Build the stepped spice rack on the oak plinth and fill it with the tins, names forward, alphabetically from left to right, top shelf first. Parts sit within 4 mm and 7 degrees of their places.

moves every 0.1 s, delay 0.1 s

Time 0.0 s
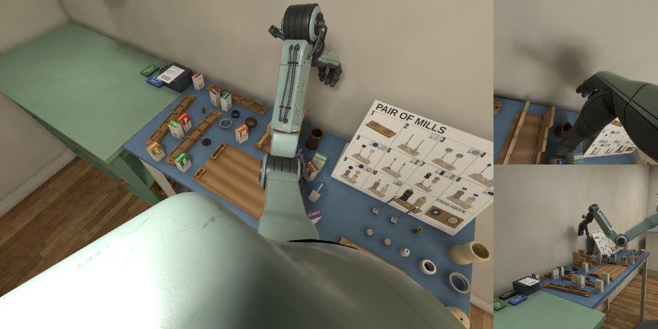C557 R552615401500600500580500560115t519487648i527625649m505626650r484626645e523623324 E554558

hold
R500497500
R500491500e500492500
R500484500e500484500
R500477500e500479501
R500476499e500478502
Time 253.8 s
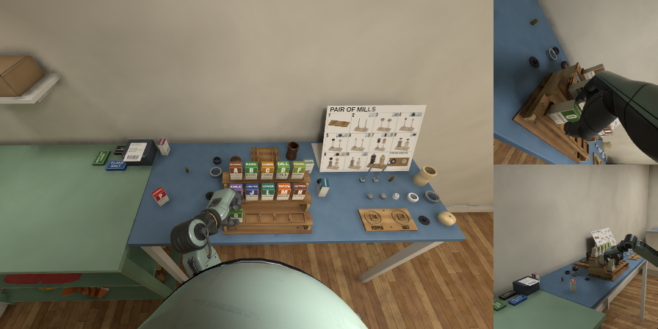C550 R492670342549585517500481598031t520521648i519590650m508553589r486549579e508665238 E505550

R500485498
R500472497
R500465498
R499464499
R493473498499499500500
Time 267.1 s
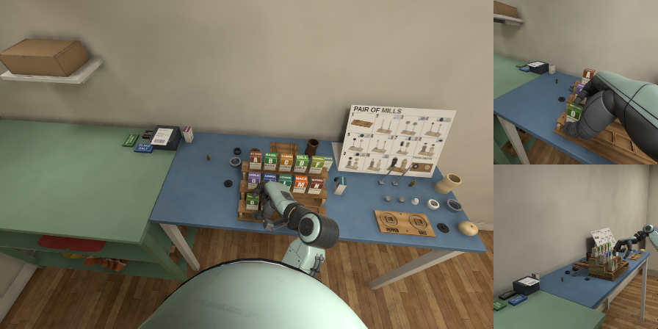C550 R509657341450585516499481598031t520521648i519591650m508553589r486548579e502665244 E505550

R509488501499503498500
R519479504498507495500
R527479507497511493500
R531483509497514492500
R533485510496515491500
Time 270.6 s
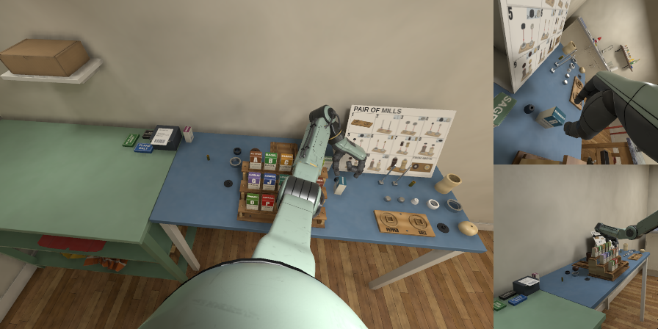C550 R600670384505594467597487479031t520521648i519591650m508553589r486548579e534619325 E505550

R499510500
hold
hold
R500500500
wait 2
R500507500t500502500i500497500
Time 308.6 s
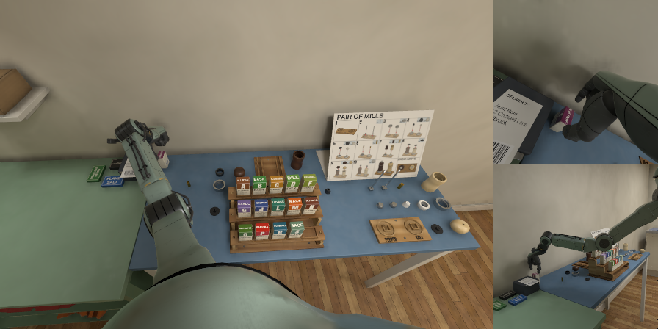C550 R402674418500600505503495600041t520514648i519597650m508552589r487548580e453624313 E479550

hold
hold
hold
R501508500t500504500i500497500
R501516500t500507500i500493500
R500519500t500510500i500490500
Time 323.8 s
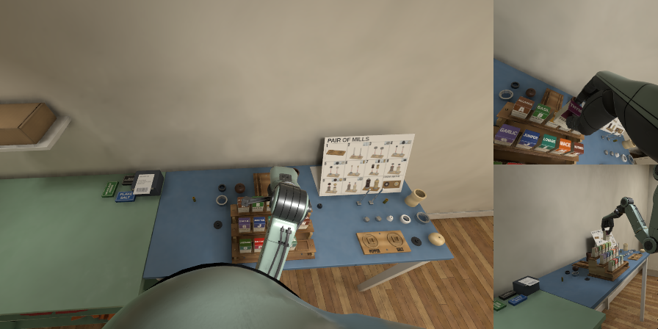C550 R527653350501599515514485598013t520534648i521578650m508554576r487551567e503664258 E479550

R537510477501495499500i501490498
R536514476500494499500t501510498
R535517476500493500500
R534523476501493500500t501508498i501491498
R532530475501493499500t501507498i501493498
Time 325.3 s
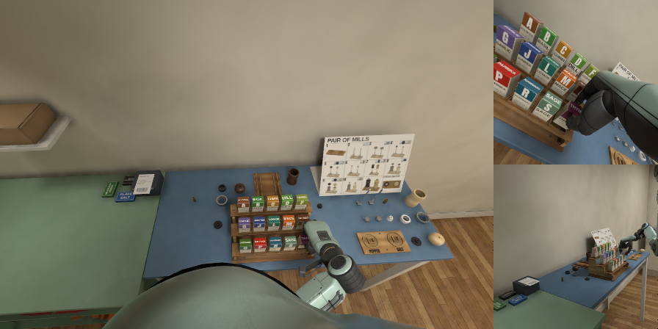C550 R557699329499598519494481598014t520533649i520578650m508553579r487550570e494665243 E479550

Rt501511498i501490498m500500499r500500499
Rm500500498r500501498
Rt500509498
R500501500t500506499i501493499
R500503499499499500500t501504499i501495499m500500501r500500501
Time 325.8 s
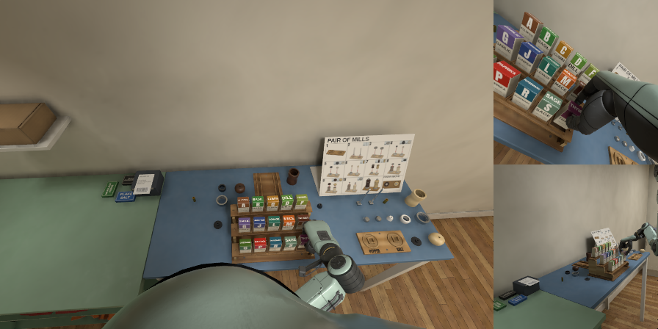C550 R557699329499598519494481598013t520534649i520578651m508553577r487551568e494665243 E479550

R500504499499498500500t501504499i501496499m500500503r500499503
R500504500t500503499m500499504r500499504
R500505500t500503499i500497499m500499505r500499504
R500506500m500499504r500499504
R500505500t500506499i500495499
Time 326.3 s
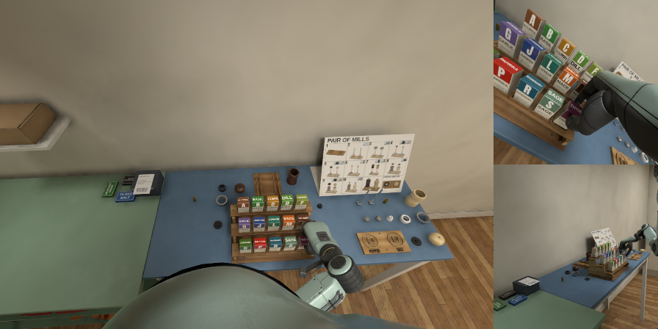C550 R557701328498598518492482598014t520532649i521578650m508552582r487550573e494665243 E479550

R500504500t500509498i501492498m500501500r500500499
R500503500t500511498i501490498m500500497r500500497
Rt501510498m500500496
Rt501509498i501491498r500501497
Rt501507498i501492498m500500497r500501497
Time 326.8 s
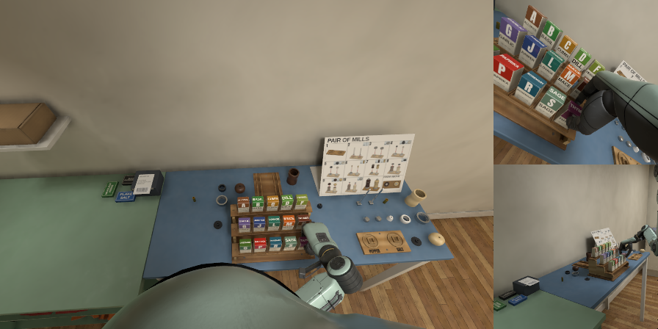C550 R557703329498598518492482598013t520534649i520578650m509552580r487550571e494665243 E479550

Rt501505499i501494499m500501498r500501498
Rt500503499i500497499m500501500r499500500
Rt500501500i500501500m500500502r500499502
Rt499500500
Rt500499500m500499501
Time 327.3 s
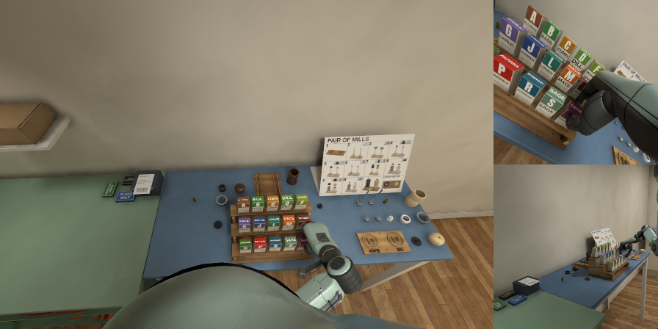C550 R557703329498598518492482598015t520532649i520579651m509553580r486550571e494665243 E479550

Ri500501500
Rt500499500
Rt500496500i499505500
Rt500493500i499508500m500500503r500499504
Rt500490500i499510499m499500506r500499506
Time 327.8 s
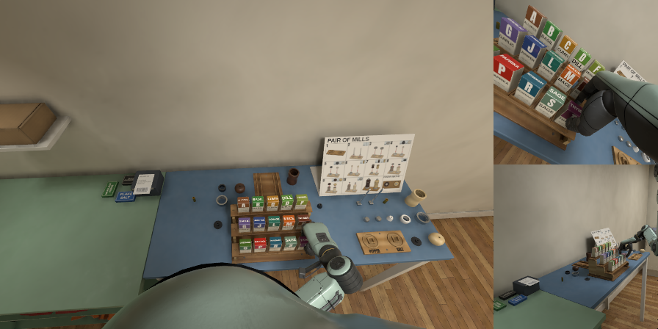C550 R557703329498598518492482598021t519528649i520585651m509552581r487549572e494665243 E479550

Rm499500507r500499506
Rt500496500m499501506r500500504
Ri500501500m500500503
Rm500500502
Rm500500501r500500501
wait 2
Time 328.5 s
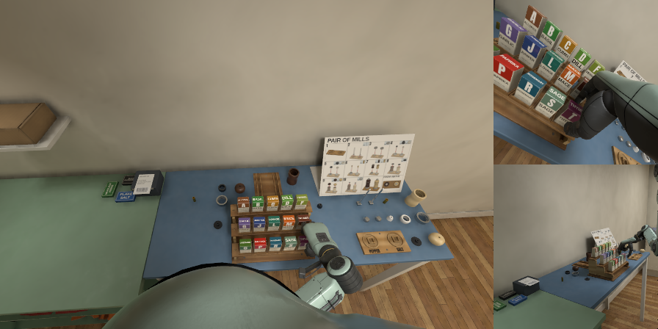C550 R557703329498598518492482598032t519521649i519592650m508552589r487548580e494665243 E479550

hold
R500499499
hold
R500498499
R500491498
R500478497
R500467497499500500500
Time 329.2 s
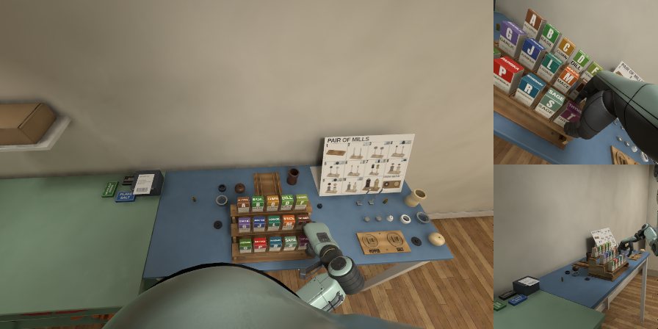C550 R557698327499598519492481598032t519521649i519592650m508552589r487548580e494665243 E479550

R501461497496500500500
R501460493492500500500
R501460488489500499500
R501465486489500500500
R500475488491500500500
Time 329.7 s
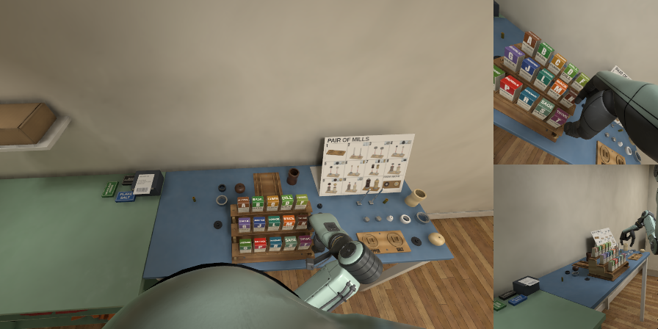C550 R558677322500600505492495600032t519521649i519592650m508552589r487548580e503665249 E479550

R500486493
R500494498
R500499499499500501500
hold
hold
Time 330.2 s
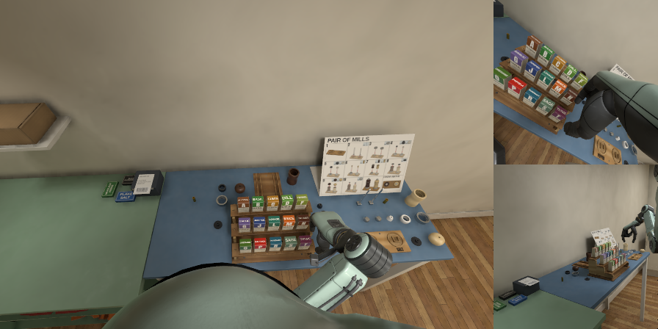C550 R558673320500600500493500600032t519521649i519592650m508552589r487548580e506665251 E479550

hold
hold
hold
hold
hold
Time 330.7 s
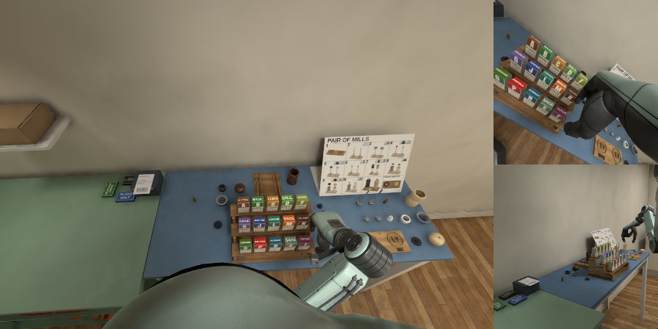C550 R558673320500600500493500600032t519521649i519592650m508552589r487548580e506665251 E479550

hold
hold
hold
hold
hold
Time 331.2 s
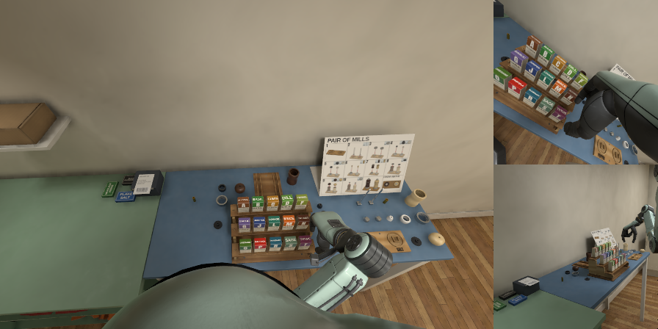C550 R558673320500600500493500600032t519521649i519592650m508552589r487548580e506665251 E479550

done
